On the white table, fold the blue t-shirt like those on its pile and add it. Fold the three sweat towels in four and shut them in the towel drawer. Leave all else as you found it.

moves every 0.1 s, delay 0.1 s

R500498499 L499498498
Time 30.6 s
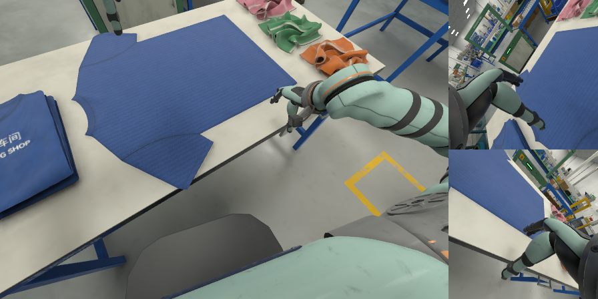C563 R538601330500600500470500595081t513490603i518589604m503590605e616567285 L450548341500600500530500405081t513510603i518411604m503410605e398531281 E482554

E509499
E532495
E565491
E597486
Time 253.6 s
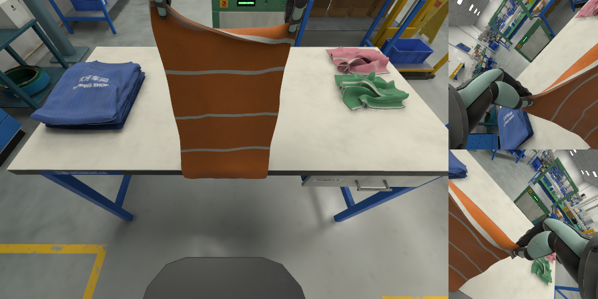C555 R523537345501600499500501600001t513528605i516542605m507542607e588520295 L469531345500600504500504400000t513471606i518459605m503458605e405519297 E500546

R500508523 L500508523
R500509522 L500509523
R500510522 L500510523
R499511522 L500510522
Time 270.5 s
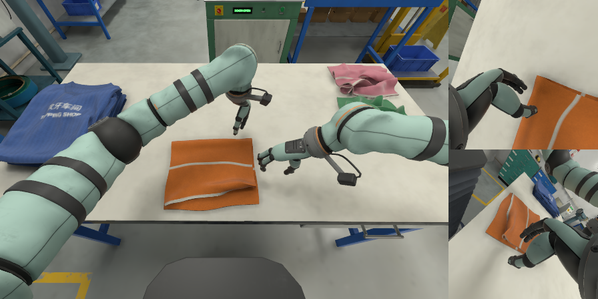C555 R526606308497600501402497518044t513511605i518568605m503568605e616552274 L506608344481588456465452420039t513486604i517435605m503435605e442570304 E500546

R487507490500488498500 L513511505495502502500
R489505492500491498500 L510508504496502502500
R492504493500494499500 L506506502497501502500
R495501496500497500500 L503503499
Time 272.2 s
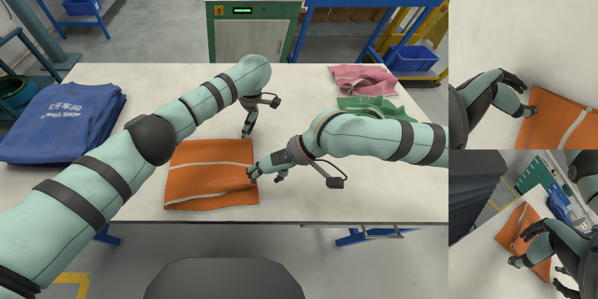C555 R521610303500600500400500500044t513511605i518568605m503568605e611557280 L511618348475582448466442426039t513486604i517435605m503435605e461566301 E500546

L497505495
L497502494
L497500493
L497499492
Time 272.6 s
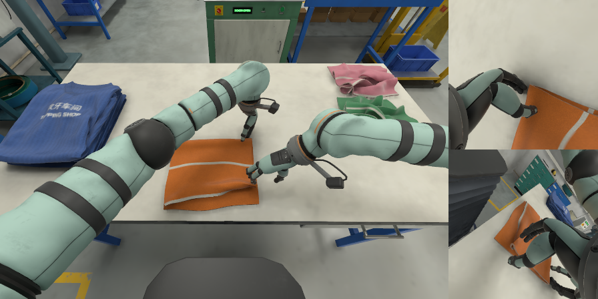C555 R521610303500600500400500500044t513511605i518568605m503568605e611557280 L511620346475582448465443426039t513486604i517435605m503435605e459569301 E500546

L497499492
L498499493
L498498495m500499500
Li501499501
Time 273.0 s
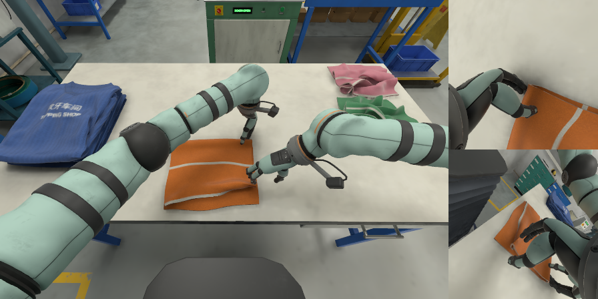C555 R521610303500600500400500500044t513511605i518568605m503568605e611557280 L511621344476582448465443426038t513486604i517436605m503436605e456571301 E500546

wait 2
Li500499500
hold
L498499497
L498499495
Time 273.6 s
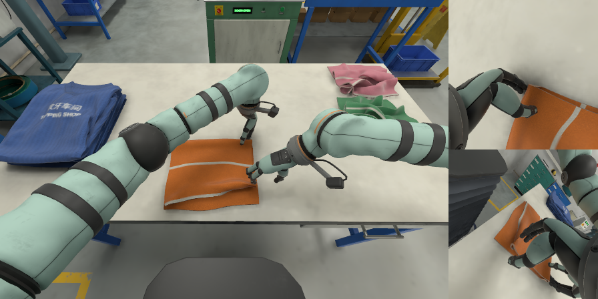C555 R521610303500600500400500500044t513511605i518568605m503568605e611557280 L510620343476582448466443426039t513486604i518436605m503435605e456571301 E500546

L498499494
L498499494
L498498494
L498498494i500498500
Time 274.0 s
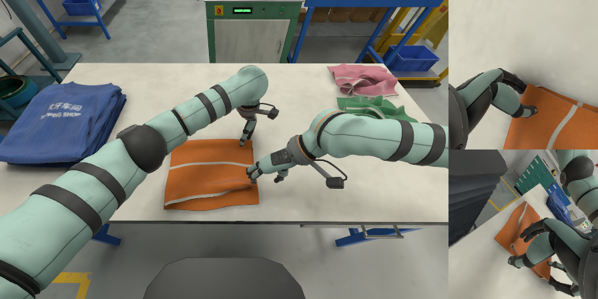C555 R521610303500600500400500500044t513511605i518568605m503568605e611557280 L510621342476582448465443426039t513486604i518436605m503435605e454573301 E500546

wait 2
L499499498
hold
Lt500497500i500502500m500503500
L499499499t500495500i500505500m500505500
L499500500m500505500
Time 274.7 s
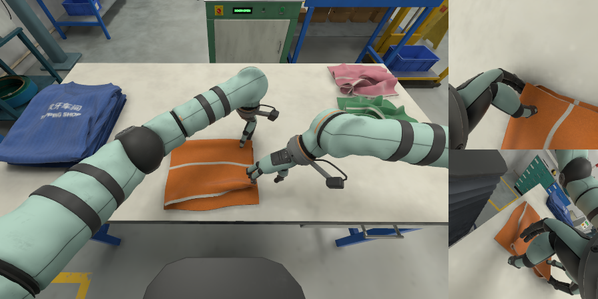C555 R521610303500600500400500500044t513511605i518568605m503568605e611557280 L510620341476582448466443426038t513486604i518435605m503435605e453573301 E500546

L500500500t500496500i500505500m500505500
L500499500t500496500i500505500m500505500
L500499500t500496500i500505500m500505500
L500500500t500496500i500505500m500505500
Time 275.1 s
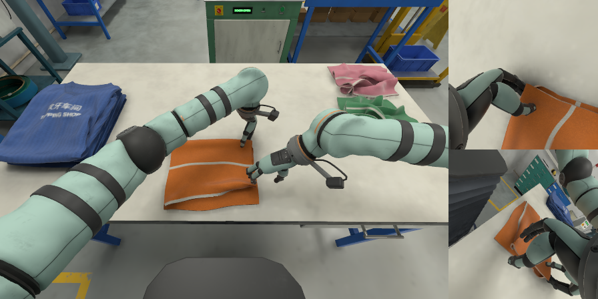C555 R521610303500600500400500500044t513511605i518568605m503568605e611557280 L510621341475582448466442426027t513481605i518441605m503442605e454573301 E500546

L500500500t500496500i500505500m500505500
L500500501t500496500i500505500m500505500
Lt500496500i500505500m500505500
L499499500t500495500i500505500m500505500
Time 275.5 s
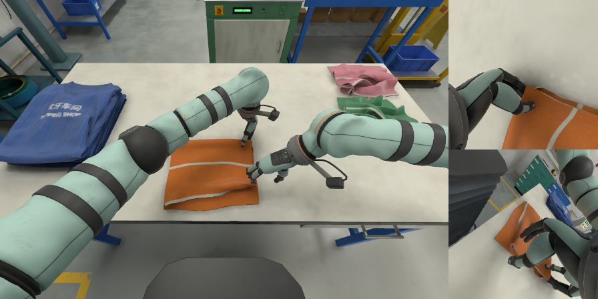C555 R521610303500600500400500500044t513511605i518568605m503568605e611557280 L511622342475582448466442426017t513477605i518447605m503448605e455573301 E500546

L500500500t500495500i500505500m500505500
L500500500t500495500i500505500m500505500
L499499500t500495500i500506500m500505500
L499499500t500494500i500506500m500506500
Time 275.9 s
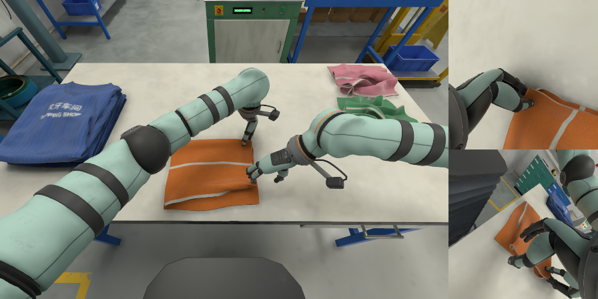C555 R521610303500600500400500500044t513511605i518568605m503568605e611557280 L511623343476582448466442426007t513473605i518452606m503453606e456572300 E500546

Lt500492499i500507498m500506499
L499498498t500496499i500508498m500507499
Lt500489497m501504498
Lt501482495i499510497m501507497
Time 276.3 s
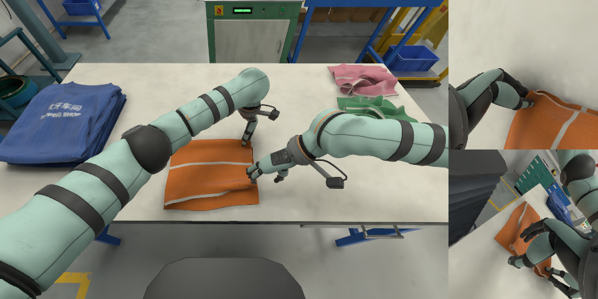C555 R521610303500600500400500500044t513511605i518568605m503568605e611557280 L511623343475582448466443426005t513474606i518457606m503456607e457572300 E500546

Lt502475491i498513494m501508495
hold
Lt502475491i498513494
hold
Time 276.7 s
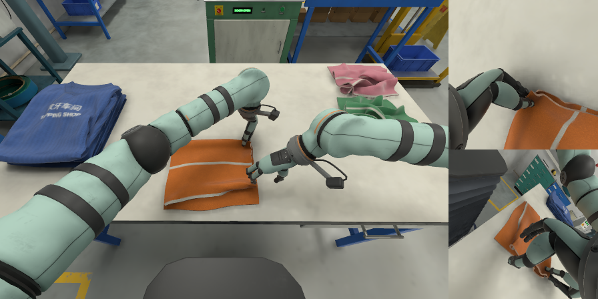C555 R521610303500600500400500500044t513511605i518568605m503568605e611557280 L511623343475582448466443426003t513473606i518458605m503457607e457572300 E500546

hold
hold
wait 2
L498498498
hold
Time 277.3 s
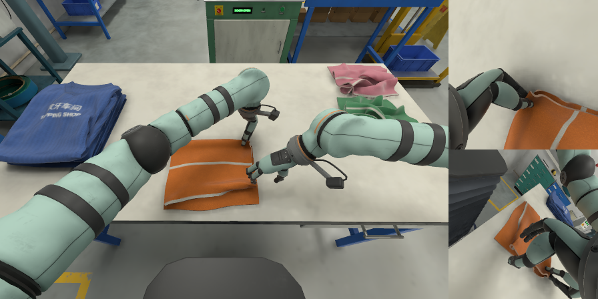C555 R521610303500600500400500500044t513511605i518568605m503568605e611557280 L511623343475582448466443426003t511473606i514459605m503457607e457572300 E500546

hold
R499500498
R499501498
R499502497
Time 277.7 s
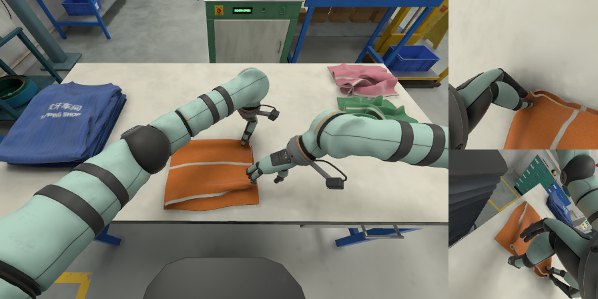C555 R521611303500600500400500500044t513511605i518568605m503568605e611557280 L511623343475582448466443426003t511473606i514459605m503457607e456572300 E500546

R499504496
R499505496
R499505497
R499505498
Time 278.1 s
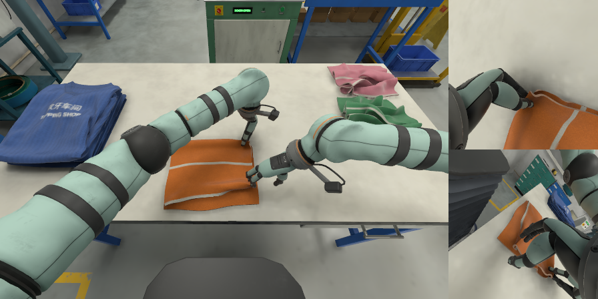C555 R521613302500600500400500500044t513511605i518568605m503568605e611559279 L511623343475582448466443426003t511473606i514459605m503457607e456572300 E500546

R499505499
R499505499
R499505500
R499503502
